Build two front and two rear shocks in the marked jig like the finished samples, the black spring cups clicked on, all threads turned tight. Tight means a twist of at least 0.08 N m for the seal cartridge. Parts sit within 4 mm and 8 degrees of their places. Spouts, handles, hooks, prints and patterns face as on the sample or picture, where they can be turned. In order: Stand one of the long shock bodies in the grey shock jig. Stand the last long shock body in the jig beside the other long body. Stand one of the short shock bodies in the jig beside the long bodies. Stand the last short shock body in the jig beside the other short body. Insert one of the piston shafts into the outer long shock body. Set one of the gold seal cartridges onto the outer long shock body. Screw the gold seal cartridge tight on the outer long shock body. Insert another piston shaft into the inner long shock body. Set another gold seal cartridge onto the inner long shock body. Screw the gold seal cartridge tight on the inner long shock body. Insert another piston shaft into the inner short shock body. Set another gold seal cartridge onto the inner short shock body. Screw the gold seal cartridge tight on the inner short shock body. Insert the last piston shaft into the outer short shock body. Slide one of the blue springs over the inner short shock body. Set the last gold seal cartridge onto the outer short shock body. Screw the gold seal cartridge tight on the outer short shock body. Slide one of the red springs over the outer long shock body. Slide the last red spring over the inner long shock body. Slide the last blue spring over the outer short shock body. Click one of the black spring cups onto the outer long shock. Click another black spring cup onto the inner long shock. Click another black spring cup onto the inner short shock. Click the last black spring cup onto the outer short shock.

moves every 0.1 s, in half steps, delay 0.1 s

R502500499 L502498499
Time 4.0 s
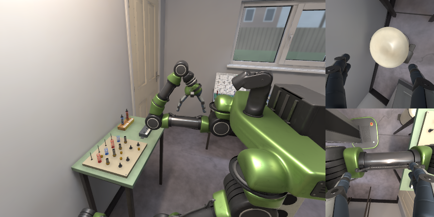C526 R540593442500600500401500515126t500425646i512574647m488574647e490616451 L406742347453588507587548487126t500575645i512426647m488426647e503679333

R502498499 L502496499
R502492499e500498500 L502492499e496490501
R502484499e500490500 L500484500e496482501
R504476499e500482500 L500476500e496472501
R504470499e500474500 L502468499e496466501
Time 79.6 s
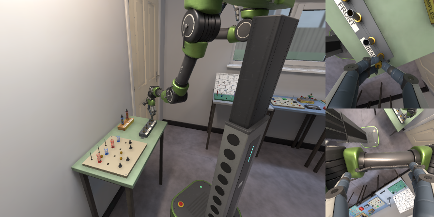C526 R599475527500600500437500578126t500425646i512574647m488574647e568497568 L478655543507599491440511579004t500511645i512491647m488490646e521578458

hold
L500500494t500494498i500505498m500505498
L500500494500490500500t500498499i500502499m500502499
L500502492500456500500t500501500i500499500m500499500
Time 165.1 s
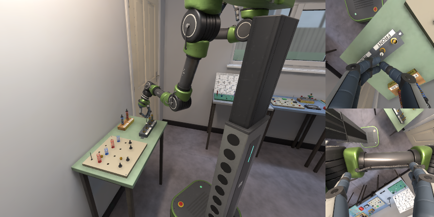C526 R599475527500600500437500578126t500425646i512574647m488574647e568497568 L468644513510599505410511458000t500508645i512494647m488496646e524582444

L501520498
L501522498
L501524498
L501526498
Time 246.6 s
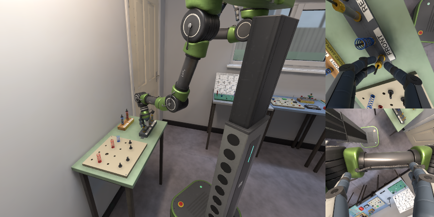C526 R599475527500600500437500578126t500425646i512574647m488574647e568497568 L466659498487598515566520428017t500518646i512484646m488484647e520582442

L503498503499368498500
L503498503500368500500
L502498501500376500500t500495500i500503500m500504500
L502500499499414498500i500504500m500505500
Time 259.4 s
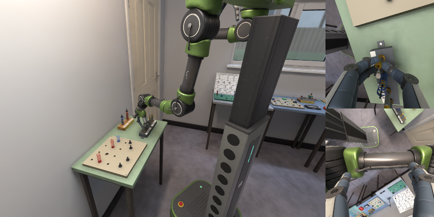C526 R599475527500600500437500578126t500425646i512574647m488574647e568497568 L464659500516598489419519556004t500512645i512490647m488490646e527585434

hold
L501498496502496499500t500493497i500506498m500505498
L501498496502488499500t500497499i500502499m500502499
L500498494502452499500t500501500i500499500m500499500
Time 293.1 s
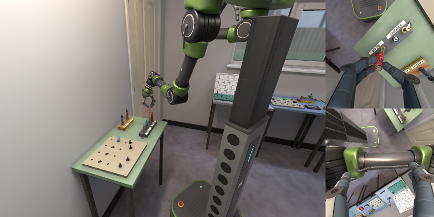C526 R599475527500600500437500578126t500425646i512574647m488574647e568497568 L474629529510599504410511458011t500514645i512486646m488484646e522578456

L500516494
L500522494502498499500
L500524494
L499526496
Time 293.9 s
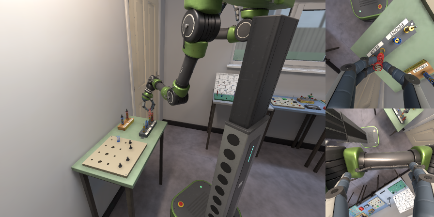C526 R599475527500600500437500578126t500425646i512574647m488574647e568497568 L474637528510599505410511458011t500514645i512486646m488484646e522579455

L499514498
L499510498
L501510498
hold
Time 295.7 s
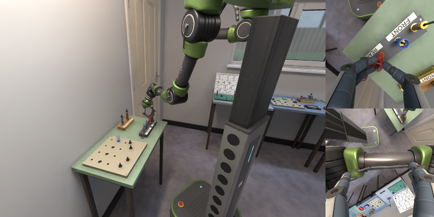C526 R599475527500600500437500578126t500425646i512574647m488574647e568497568 L474651528510599505410511458011t500514645i512486646m488484646e521578456

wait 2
Lt500496499m500505498
L501500498t500499500i500501500m500502500
Lt500501500i500499500m500499500
Lt500502500i500498500m500497500
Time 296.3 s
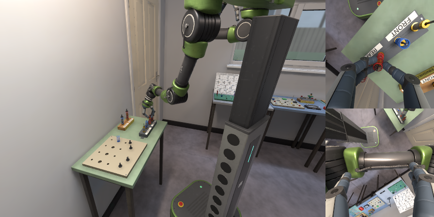C526 R599475527500600500437500578126t500425646i512574647m488574647e568497568 L473653528510599505410511458012t500514645i512486647m488484646e521578456

L501496498t500503500i500496500m500496500
L501484498t500504500i500495500m500495500
L501466498t500504500m500497500
L499438498t500504500i500497500m500499500
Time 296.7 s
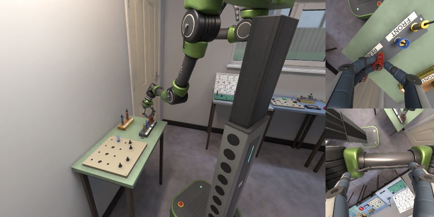C526 R599475527500600500437500578126t500425646i512574647m488574647e568497568 L473652528510599505410511458019t500517645i512483647m488480646e521578456

L493418491
L466430462
L437458431
L416488408
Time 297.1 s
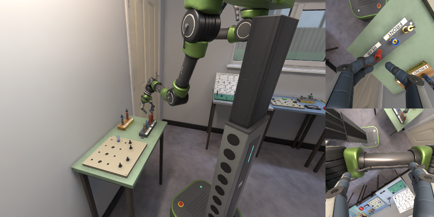C526 R599475527500600500437500578126t500425646i512574647m488574647e568497568 L470640525510599505410511458024t500521645i512480647m488479646e522579454

L408502401
L405510398
L405514400
L408520401
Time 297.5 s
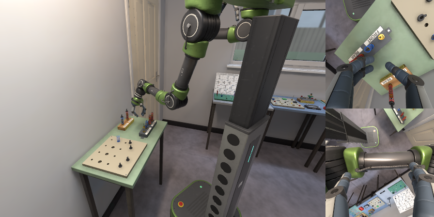C526 R599475527500600500437500578126t500425646i512574647m488574647e568497568 L454640508510599505410512458025t500521645i512480647m488479646e519581446

L410522403
L410526401499502502500
L410530403
L411536405
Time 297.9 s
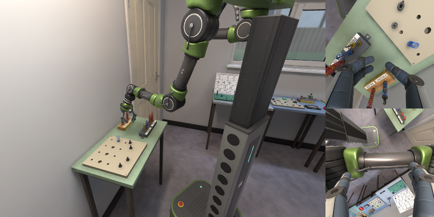C526 R599475527500600500437500578126t500425646i512574647m488574647e568497568 L440643493510599505410512458025t500521645i512480647m488479646e516581441

L417540411
L428546423
L446548441
L466540462
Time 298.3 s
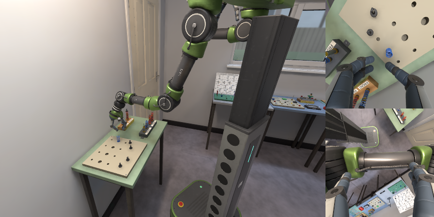C526 R598475527500600500437500578126t500425646i512574647m488574647e568497568 L424652476510599505410511458025t500521645i512480647m488479646e509580439

L484530480
L495516491
hold
hold
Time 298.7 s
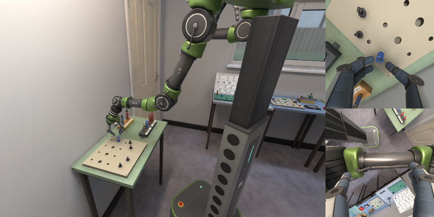C526 R598475527500600500437500578126t500425646i512574647m488574647e568497568 L420657473510599505410511458025t500521645i512480647m488479646e506579439

hold
hold
hold
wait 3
L502504499
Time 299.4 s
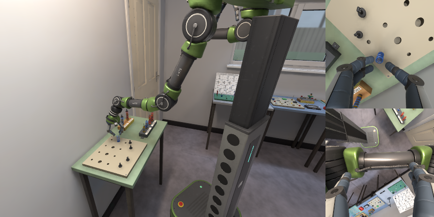C526 R598475527500600500437500578126t500425646i512574647m488574647e568497568 L420657473510599505410511458025t500521645i512480647m488479646e506579439

L504518499
L504532499499498498500
L504540499
L502536499t500495500i500505500m500504500
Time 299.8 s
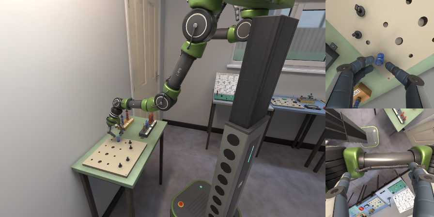C526 R599475527500600500437500578126t500425646i512574647m488574647e568497568 L421661473510599505410511458025t500521645i512480647m488479646e505579440

L502522499
L502510499t500495500i500505500m500504500
Lt500495500i500505500m500504500
Lt500495500i500505500m500504500
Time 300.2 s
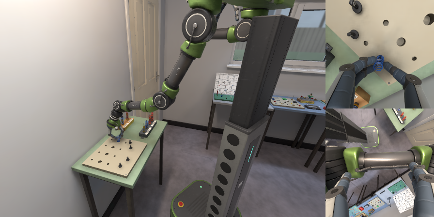C526 R598475527500600500437500578126t500425646i512574647m488574647e568497568 L420665473511599505410512458015t500516645i512484647m488483646e503577441

Lt500500499i500501500m500505500
Lt500498499i500502499m500501500
Lt500494498i500505498m500503499
L502492499t500493498m500503498
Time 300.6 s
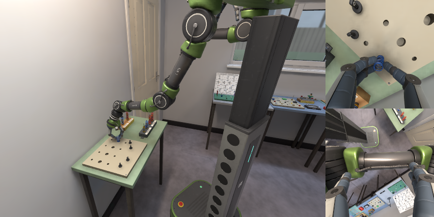C526 R599475527500600500437500578126t500425646i512574647m488574647e568497568 L421665473510599505410511458013t500516645i512486647m488485647e503577441

L502480499t500495498
L504456499i500504499
L504426499
L514402506m500504499
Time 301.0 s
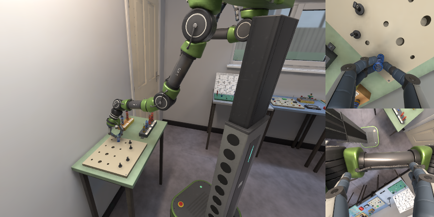C526 R598475527500600500437500578126t500425646i512574647m488574647e568497568 L421661473510599505410511457012t500514645i512486647m488485646e504578440

L537394521t500495499
L566402535t500494498i500505498
L589420550500502500500m500505498
L604438560
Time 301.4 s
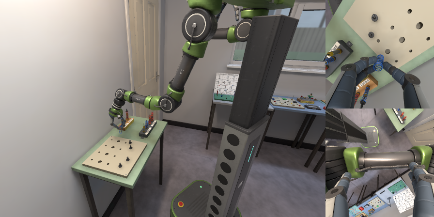C526 R598475527500600500437500578126t500425646i512574647m488574647e568497568 L426646476510599505410511457012t500514645i512486647m488484646e511581438

L612454566
L617466567
L616474565
L609484561
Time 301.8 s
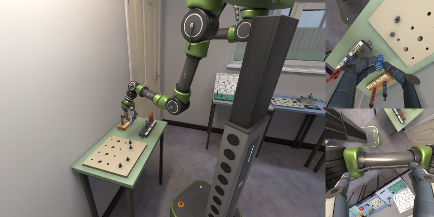C526 R599475527500600500437500578126t500425646i512574647m488574647e568497568 L447636488509599504410510458011t500514645i512487647m488485646e521583436

L594492552
L574500541
L549508528
L529510515
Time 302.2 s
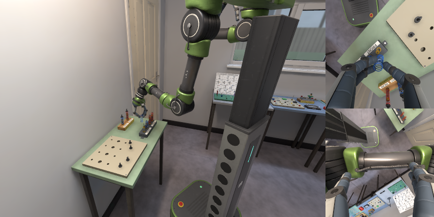C526 R599475527500600500437500578126t500425646i512574647m488574647e568497568 L462635498509599504410510458011t500514645i512487647m488485646e527584435

hold
hold
hold
hold
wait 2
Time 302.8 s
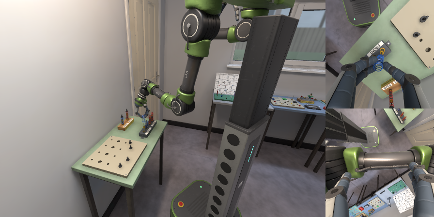C526 R599475527500600500437500578126t500425646i512574647m488574647e568497568 L464636499510599504410511458011t500514645i512487647m488485646e528584435

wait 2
L502508499498500501500
L501516498
L501522498496500501500
L501524498
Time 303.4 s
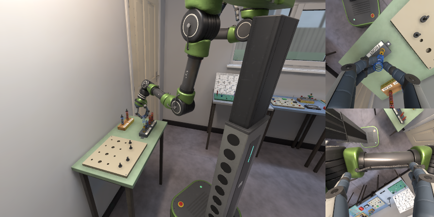C526 R599475527500600500437500578126t500425646i512574647m488574647e568497568 L464638499510599504410511458011t500514645i512487647m488485646e528584436

L501528498
L502530499
L502528499
L501524498
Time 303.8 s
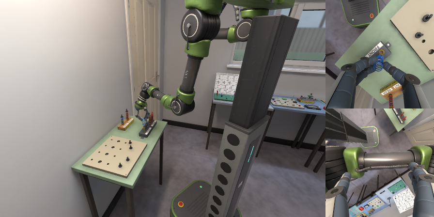C526 R599475527500600500437500578126t500425646i512574647m488574647e568497568 L464643499510599502410510458011t500514645i512487647m488485646e528584436

L501518498
L501514498
L501512498
L499510498
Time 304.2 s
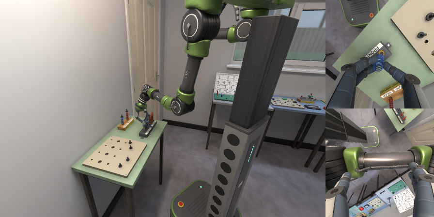C526 R599475527500600500437500578126t500425646i512574647m488574647e568497568 L464646499510599502410510458011t500514645i512487647m488485646e528584436

L500506500
hold
hold
L501498498
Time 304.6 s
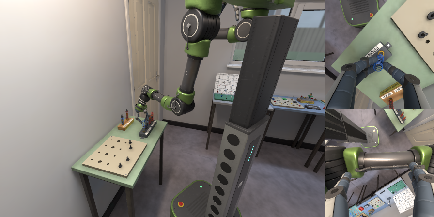C526 R599475527500600500437500578126t500425646i512574647m488574647e568497568 L464647499510600502410510458011t500514645i512487647m488485646e527584436

hold
L501500498
L501506498
L501512498
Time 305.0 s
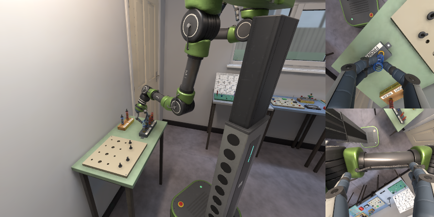C526 R599475527500600500437500578126t500425646i512574647m488574647e568497568 L464648499510600502410510458011t500514645i512487647m488485646e527584436

L501522498
L502530499
L502534499
L502532499
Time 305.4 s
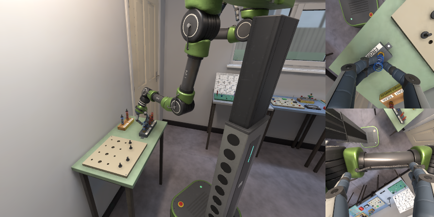C526 R599475527500600500437500578126t500425646i512574647m488574647e568497568 L464652499510599502410510458011t500514645i512487647m488485646e527584436

L499522498
L499514498
hold
hold
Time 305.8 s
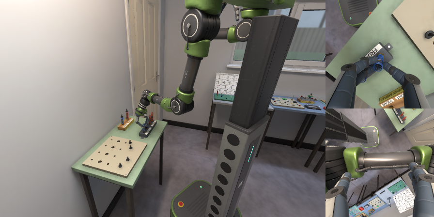C526 R599475527500600500437500578126t500425646i512574647m488574647e568497568 L464656499510599502410510458011t500514645i512487647m488485646e527584437

hold
Lt500495498i500503499m500503499
L502500499t500498500i500501500m500501500
Lt500501500i500499500m500499500
Lt500502500i500498500m500498500
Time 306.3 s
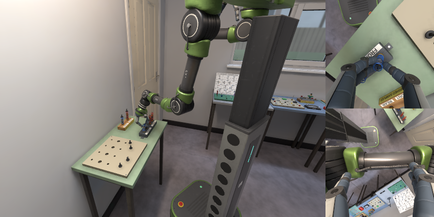C526 R599475527500600500437500578126t500425646i512574647m488574647e568497568 L464656499510600502410510458012t500514645i512486647m488484646e527584437

L501496498t500504500i500497500m500497500
L501484498t500504500i500496500m500496500
L501466498t500505500i500495500m500496500
L499438498m500498500
